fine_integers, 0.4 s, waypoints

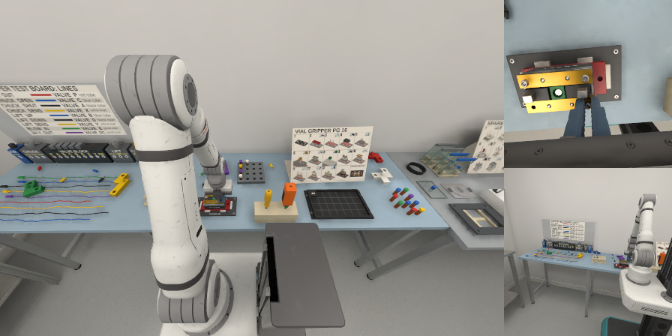R 62 -359 87, 1 0 -100, -100 -1 -1, 8. Base. Head -90 46. Camera -77 70 738, 0 -70 -72, -100 0 0
6230,-35875,8665,-22249,22083,-56,790,0,0,0,-15711,8004

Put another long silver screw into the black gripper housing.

6231,-35893,8689,-22354,22079,16,2290,3,0,0,-15691,8003
